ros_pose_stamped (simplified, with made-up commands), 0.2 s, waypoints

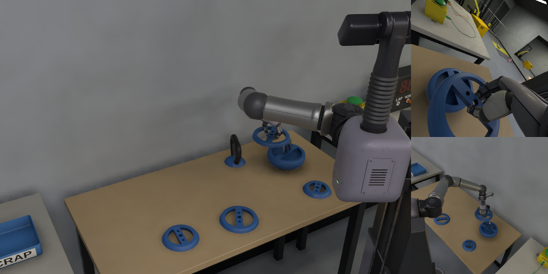R 228 -556 945, -3 -12 -99, -96 28 0, 18, tips 13 24 104, 16 55 105, 3 55 105, -11 54 102. Base. Camera 503 1086 1899, 0 -86 -51, -100 0 1
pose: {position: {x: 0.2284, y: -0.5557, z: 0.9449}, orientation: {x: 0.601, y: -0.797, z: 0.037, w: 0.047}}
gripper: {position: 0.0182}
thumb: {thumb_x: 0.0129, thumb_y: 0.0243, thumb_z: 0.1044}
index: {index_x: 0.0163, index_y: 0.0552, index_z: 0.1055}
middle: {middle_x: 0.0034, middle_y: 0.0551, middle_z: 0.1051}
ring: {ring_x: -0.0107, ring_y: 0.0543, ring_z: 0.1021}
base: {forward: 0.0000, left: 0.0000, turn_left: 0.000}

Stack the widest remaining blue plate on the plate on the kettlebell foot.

pose: {position: {x: 0.1591, y: -0.5853, z: 0.9455}, orientation: {x: 0.418, y: -0.906, z: 0.026, w: 0.055}}
gripper: {position: 0.0035}
thumb: {thumb_x: 0.0137, thumb_y: 0.0514, thumb_z: 0.0925}
index: {index_x: 0.0166, index_y: 0.0373, index_z: 0.0986}
middle: {middle_x: 0.0037, middle_y: 0.0480, middle_z: 0.1021}
ring: {ring_x: -0.0103, ring_y: 0.0504, ring_z: 0.1010}
base: {forward: 0.0000, left: 0.0001, turn_left: 0.000}
